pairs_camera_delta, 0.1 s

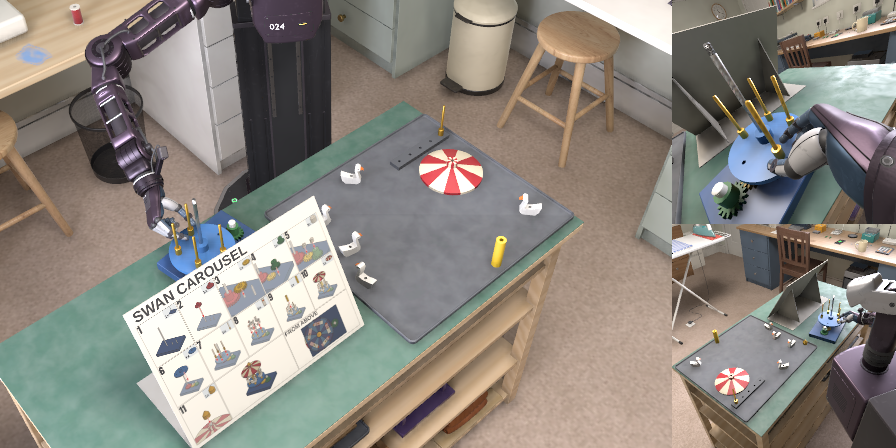R -316 11 1779, 82 52 22, -31 74 -60, 15, tips 12 20 105, 12 58 106, 6 37 62, -8 34 55, -18 33 50. Base. Camera 2197, 0 -68 -74

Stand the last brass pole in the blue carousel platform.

position x=-7 y=-4 z=-2 grip=+1 thumb thumb_x=+0 thumb_y=+0 thumb_z=+0 index index_x=+0 index_y=+1 index_z=+0 middle middle_x=+0 middle_y=+0 middle_z=+0 ring ring_x=+0 ring_y=+0 ring_z=-1 little little_x=+0 little_y=+0 little_z=+0 | base forward=+0 left=+0 turn_left=+0.0
